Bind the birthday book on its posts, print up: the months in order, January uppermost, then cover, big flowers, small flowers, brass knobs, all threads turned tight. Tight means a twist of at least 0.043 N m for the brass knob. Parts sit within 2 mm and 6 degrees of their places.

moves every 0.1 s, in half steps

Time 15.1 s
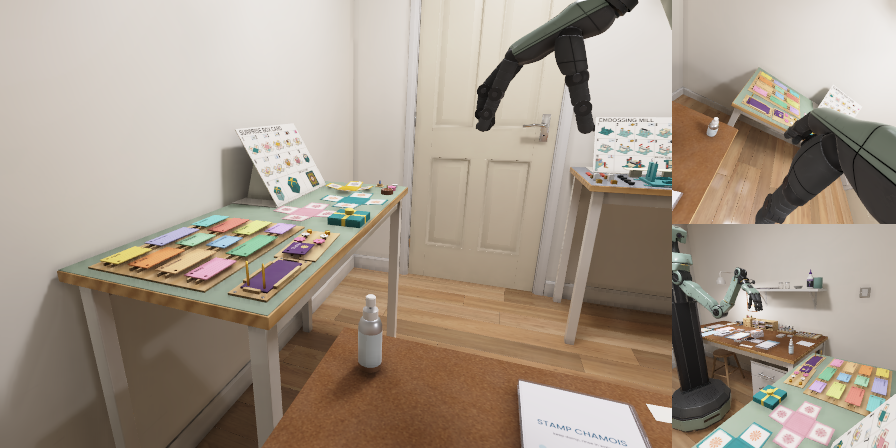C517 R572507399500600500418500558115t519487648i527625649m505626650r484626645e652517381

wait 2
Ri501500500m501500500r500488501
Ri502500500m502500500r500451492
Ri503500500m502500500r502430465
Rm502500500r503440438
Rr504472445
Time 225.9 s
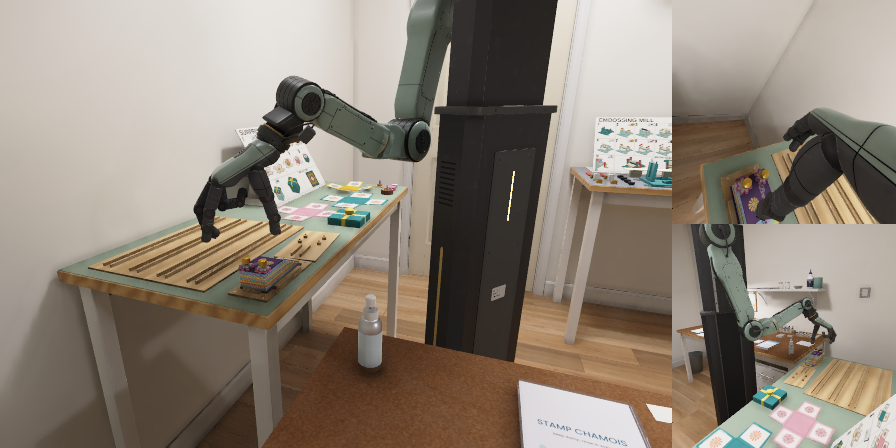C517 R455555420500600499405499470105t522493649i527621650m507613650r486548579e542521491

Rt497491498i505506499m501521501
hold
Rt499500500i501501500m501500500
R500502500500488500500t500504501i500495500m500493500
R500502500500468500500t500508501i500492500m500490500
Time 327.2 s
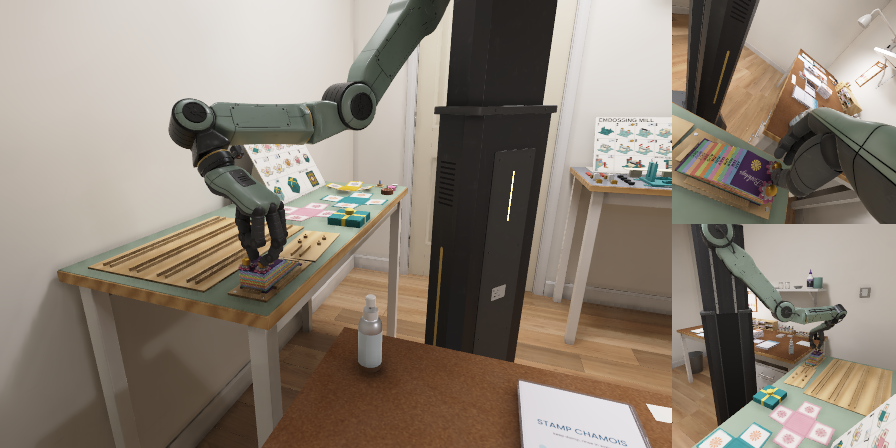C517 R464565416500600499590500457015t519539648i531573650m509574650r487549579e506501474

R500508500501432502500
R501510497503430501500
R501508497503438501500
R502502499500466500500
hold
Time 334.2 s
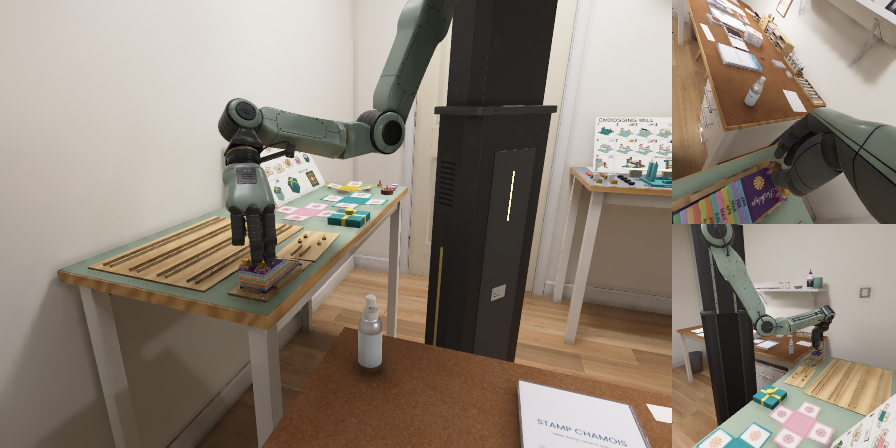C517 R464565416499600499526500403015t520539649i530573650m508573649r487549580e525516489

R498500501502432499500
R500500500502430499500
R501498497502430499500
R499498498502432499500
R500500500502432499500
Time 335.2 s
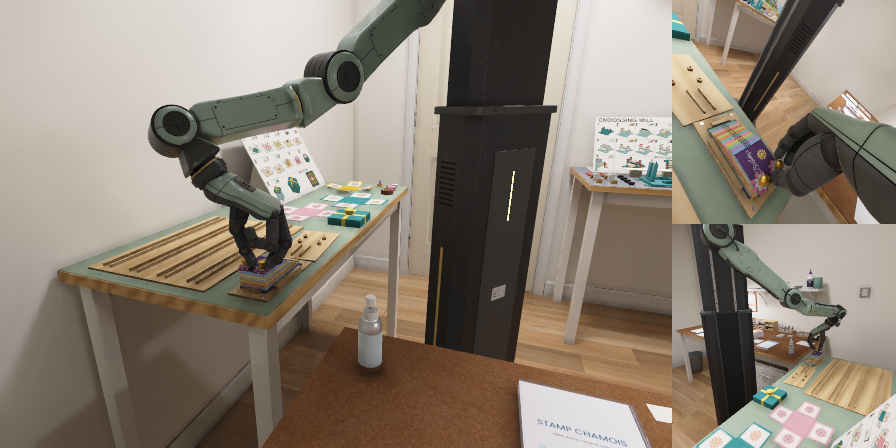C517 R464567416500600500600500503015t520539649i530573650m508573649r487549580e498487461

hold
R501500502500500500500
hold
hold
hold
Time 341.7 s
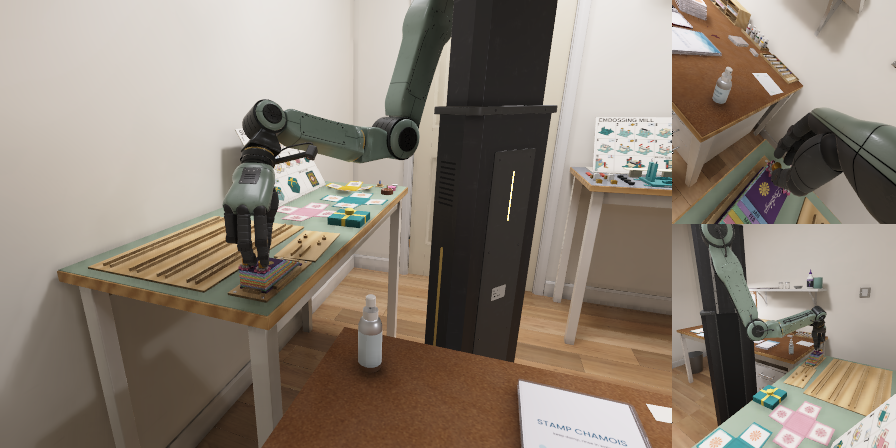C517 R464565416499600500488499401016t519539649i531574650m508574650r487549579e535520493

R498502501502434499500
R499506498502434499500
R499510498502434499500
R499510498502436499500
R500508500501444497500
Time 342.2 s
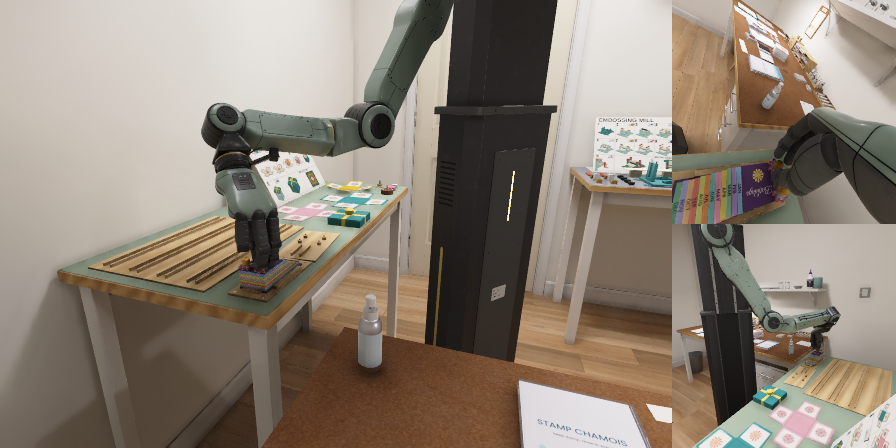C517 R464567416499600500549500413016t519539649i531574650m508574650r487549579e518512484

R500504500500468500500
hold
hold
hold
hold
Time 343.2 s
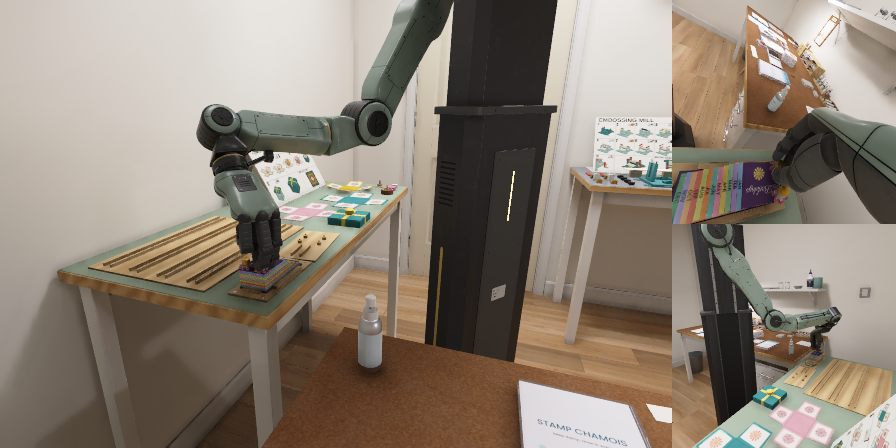C517 R464568416499600500555500417007t519541649i532567651m508568650r487549579e516511483

R500500500500526500500t501506498i499497499m500498499
R501500502500536500500t502513496i498497497m499497497r500500497
R501500502500546500500t502518494i498495496m499495496
R500500500498552501500t503515496i498495498r500500496
R502498499498552501500i498493498r500500497
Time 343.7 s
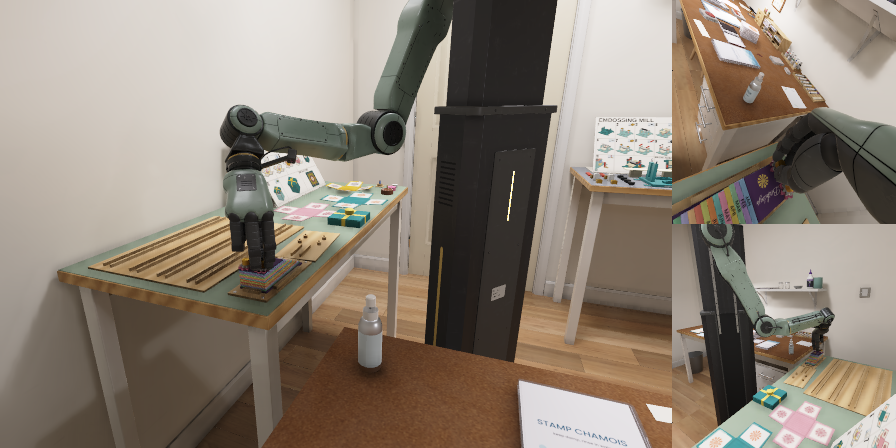C517 R464568416500600500517500402004t517545648i531567650m508569650r487549576e526516489

R503498501500552500500t505514496m500493497r500500497
R502500499500552500500i498492497r500500497
R502500499498552501500m500492497r500501497
R502498499500550500500t507514496r500501497
R502498499500552500500
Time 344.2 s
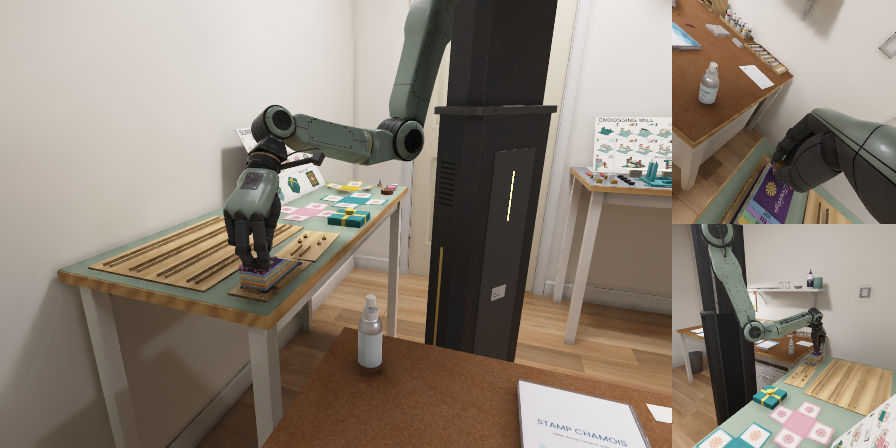C517 R464568416500600500468500405004t515545648i531566650m508569650r487550571e538521495

R502500499500552500500m500491496r500501497
R502500499500552500500
R502500499501548502500t509514496r500501498
R500500500501530502500
R500500500500510500500
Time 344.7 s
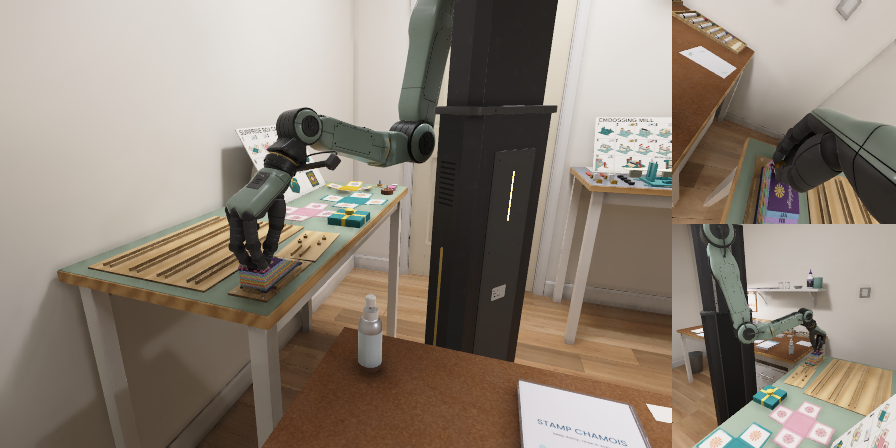C517 R465568416499600500435499424004t515545648i531565650m508570651r487551568e546523497

hold
Rt511514496m499490495r499501499
hold
hold
hold
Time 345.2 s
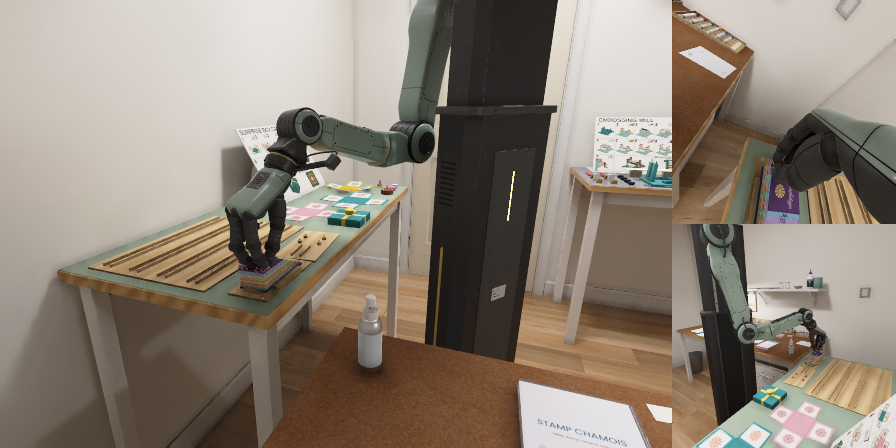C517 R465568416499600500435499424004t521544649i530564649m508570650r486552567e546523497

hold
Rt500512496i499498499
Rt500513495i499497499
Rt499514495m500490495
Rt499512496i500498499
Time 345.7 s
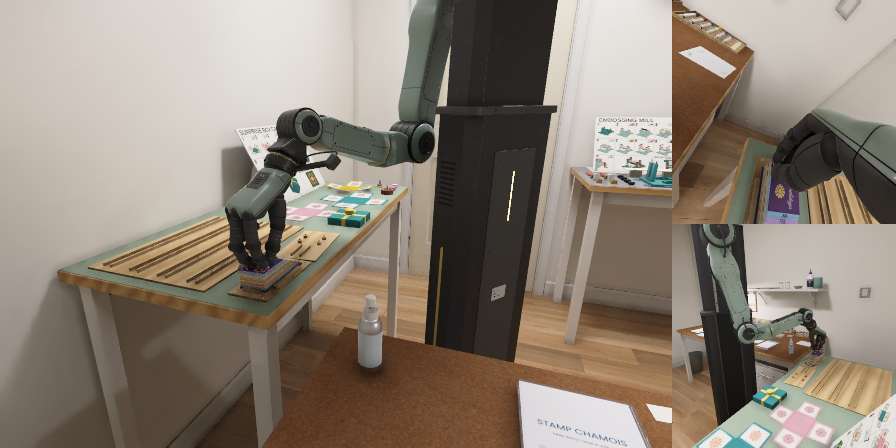C517 R465568416499600500435499424003t523545649i530564649m508570650r486552567e546523497

Rt499509497i500499500m500492496
Rt498509497
Rt499505499m500495498
Rt500501500i500500499m500499500
R500500500502498499500t501500500m500501500
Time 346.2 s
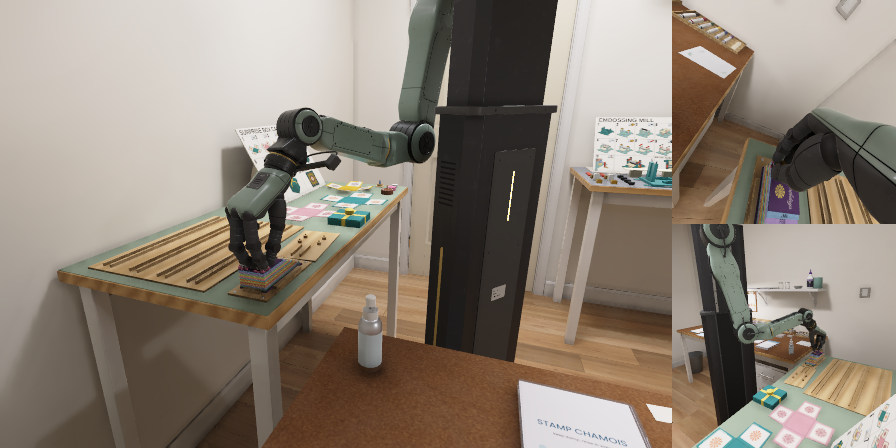C517 R465568416499600500435499424004t522544649i531564649m508570651r486552567e546523497

R500500500500496500500t500500499i500501500
R498500501500492500500t500499499i500501500m500501499
R498500501500488500500i500502500m500502500
R500496500500484500500t500496500i500505500m500505500
R500488500500480500500i499505500m500505500
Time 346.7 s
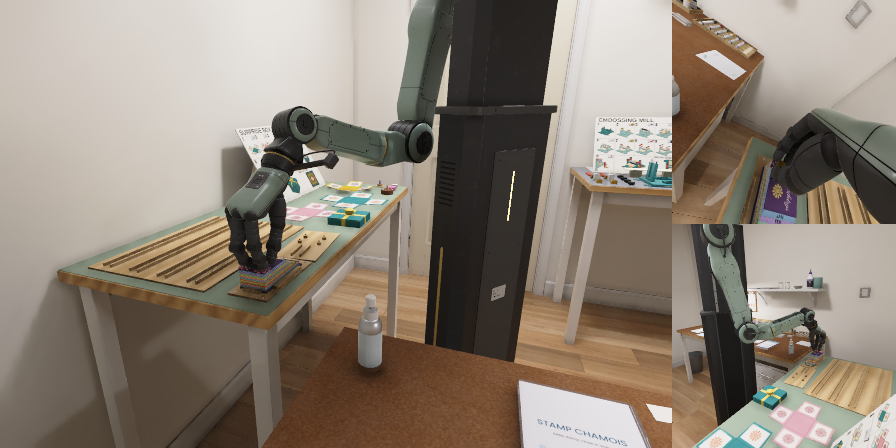C517 R465567416499600500444500417011t523541648i531569649m508574650r486552567e545523497

R498480501500478500500i499504500m500502500
R498478501500478500500t499499500i500503500m500499500r500498503
R497482502500480500500t498500500i501502501r501497507
R492484503499480498500t497500500r501497509
R486488505501478497500i500501501m500499500r501498508
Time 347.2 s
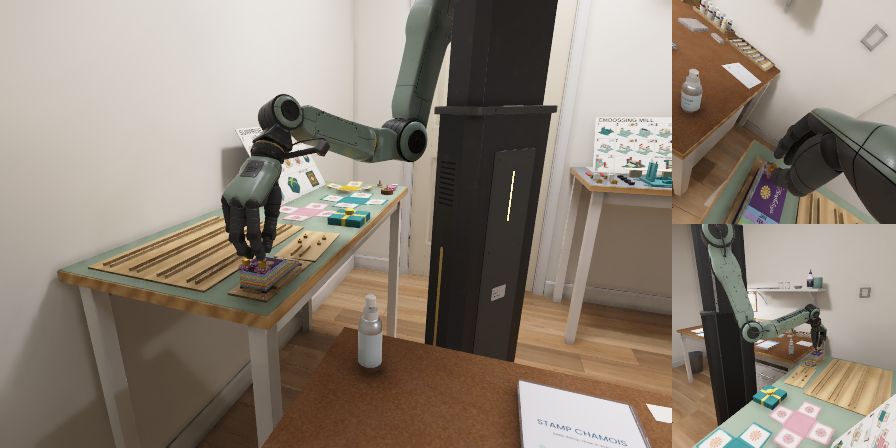C517 R463562417499600499463499407015t520539648i531573650m508574650r487549575e540522495

R478494510502478499500r500500505
R473500511500480500500r500500503
R473500511500480500500
R478502510500480500500r500500501
R482510510500480500500
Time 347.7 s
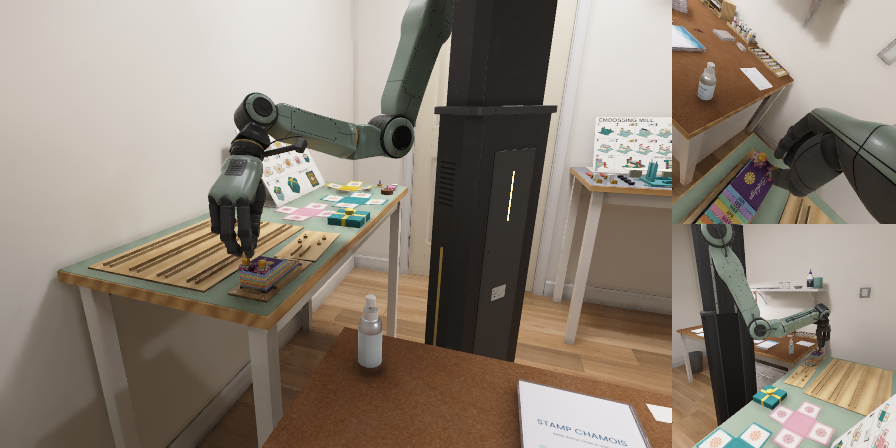C517 R457562419500600500480500402015t520539648i531573650m508574650r487548579e532519493

R489516505500478500500
R494518502500480500500
R498518501500480500500
R501518502500480500500
R500514500500484500500
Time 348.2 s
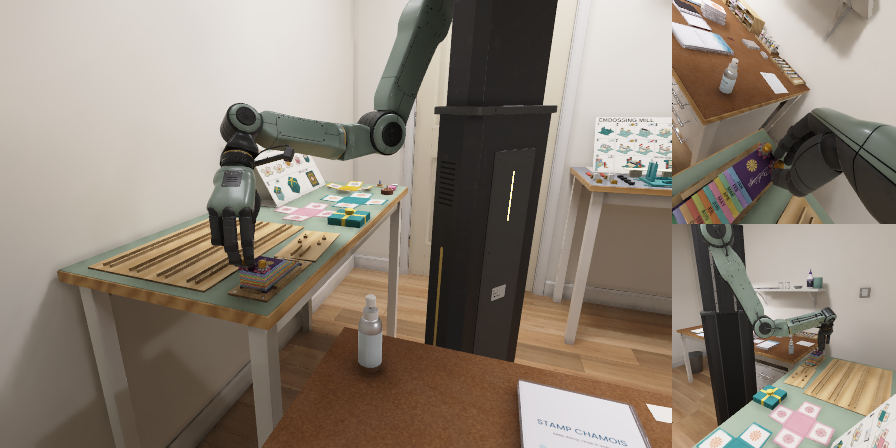C517 R456567420500600500501500400015t520539648i531573650m508574650r487549579e526517491

R499506498500492500500
hold
hold
R501500502500502500500i500498500m500498500
R499500503500504500500t500504501i500494500m500494500
R499500503500506500500t500504500
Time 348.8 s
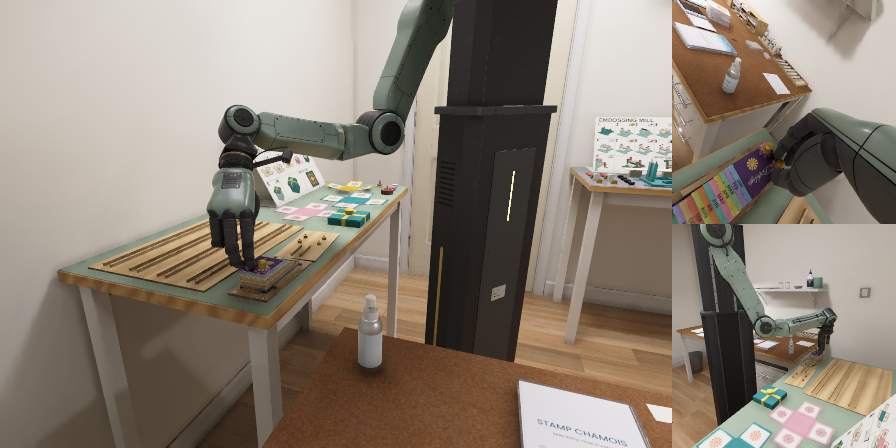C517 R456568420500600500503500400013t520540649i531571650m508572650r487549579e525517491

R501500502500510500500t500505500m500494500
R501500502500516500500t500506500i500499499m500494500
R501498502500526500500t500501499i500496499m500499499
R501500502500538500500t500506497i499494498m500497497r500500499
R502500499500548500500t501511496i498490497m500495496r500500496
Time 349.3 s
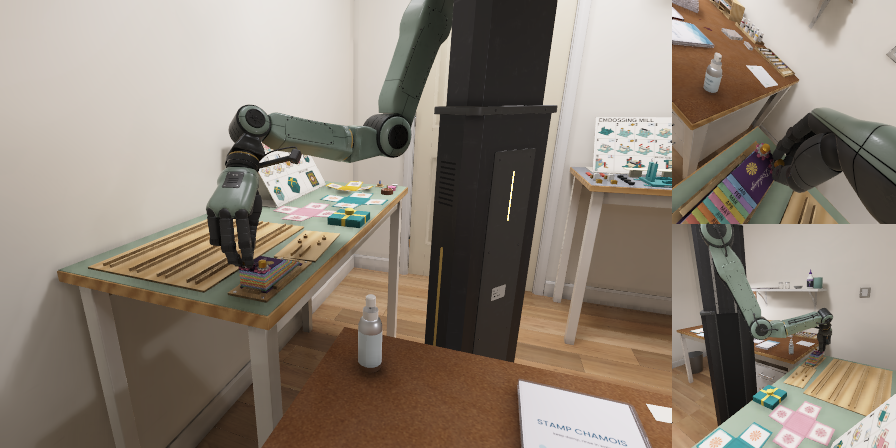C517 R456568420500600500481500402006t519543649i532569651m508568650r487549579e531519493

R502498499500554500500t502514496m499493497
R503498501500554500500t503514496i498491497m499493497r500500496
R502500499501554502500r500500497
R502500499501554502500i497490497r500500497
R502498499498554501500m500497499r500501497
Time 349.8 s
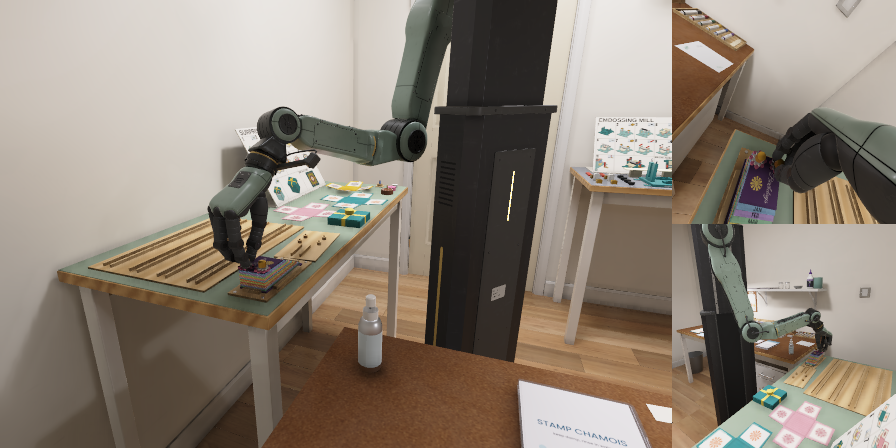C517 R456568420500600500435500424001t517545648i532569651m507564648r487549573e541522496

R501498497498550501500
R501498497500532500500t507512496r500501497
hold
Rt508513496r500501497
hold
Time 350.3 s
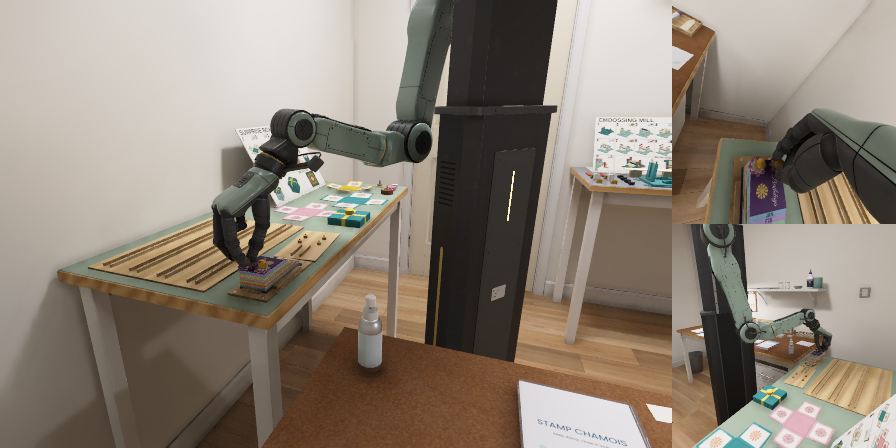C517 R456568420500600500419500442001t516546648i532568651m507564649r487550569e544522496

hold
Rt505507498i498494498m500499499
R500498500500498500500t500501500i500499500m500499500r500500501
R500498500500496500500t500499500i500501500m500501500
hold
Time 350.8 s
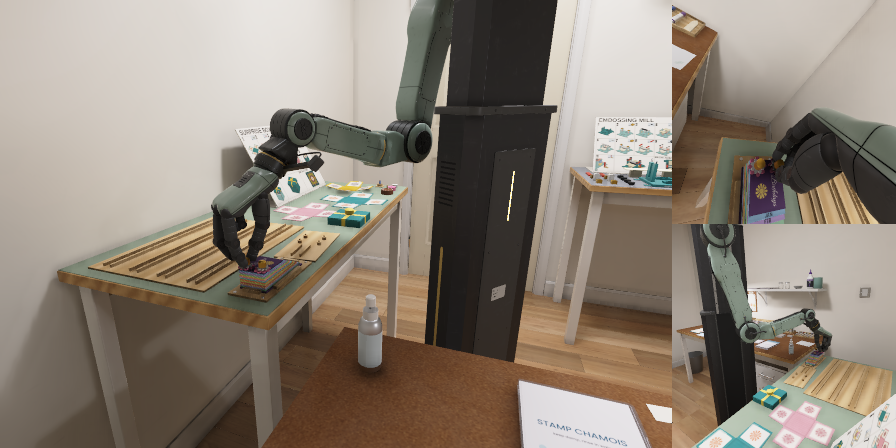C517 R456568420500600500420500440003t515544648i532569651m507564649r487551569e544522496

R500486500500498500500t501499500i500501500m500502500
R500470500i500501500
R504460502t501496500i499504500m500505500
R509456506t502492500i499508499m500510500r500498505
R521454513t503489501i499510499m501513501r500498507
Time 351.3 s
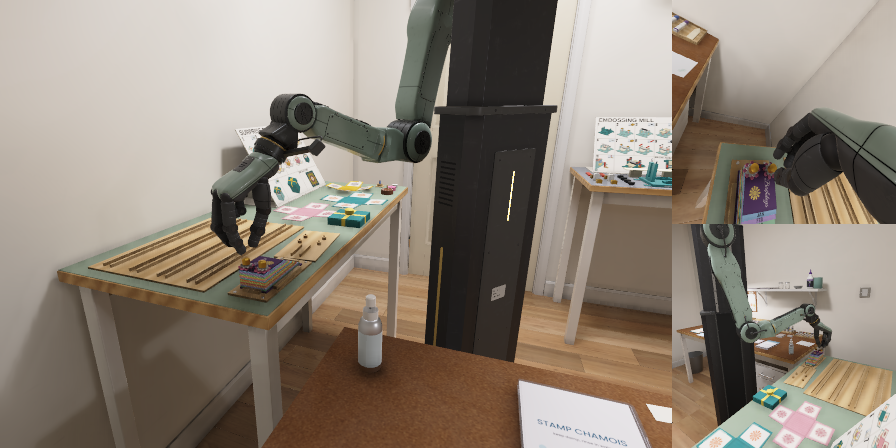C517 R457559420499600500420499440012t516540648i531574651m507570649r487550570e543522496

R531454520t503487501i500510499m501513501r500498508
R541458525t502487501i500510500m501512501r500500506
R545464527t501488500i500511500m500512500
R539474525t500490500i500509500m500510500r500500502
R526484516t500495500i500506500
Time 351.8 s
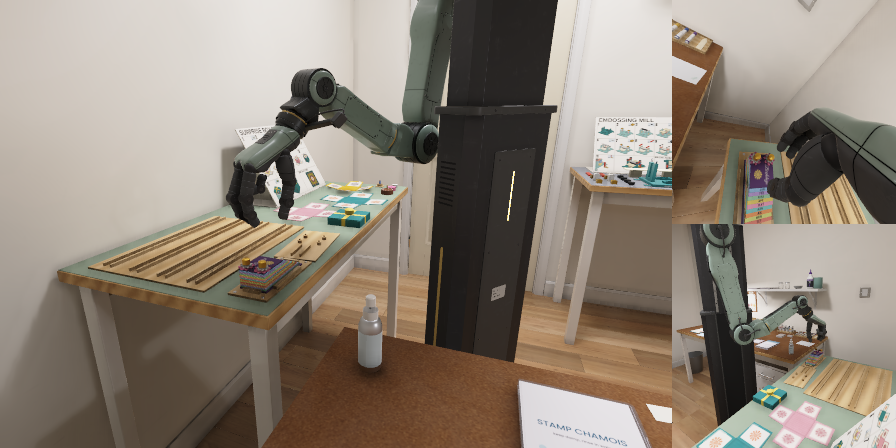C517 R467549427499600500420499440049t519522649i531590650m508590650r487549579e550524501

R514492507
hold
hold
hold
hold
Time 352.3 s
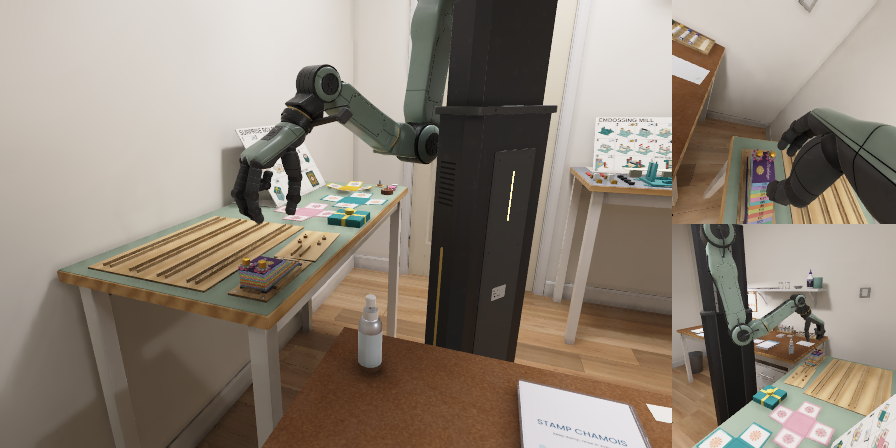C517 R469548428500600500420500440053t519520649i531592650m508592650r487548580e551524501

hold
hold
hold
hold
hold
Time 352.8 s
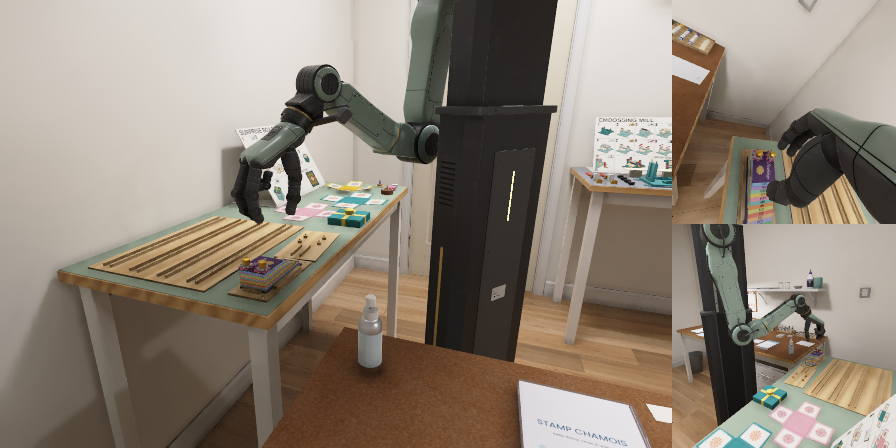C517 R469548428500600500420500440053t519520649i531592650m508592650r487548580e551524501

done
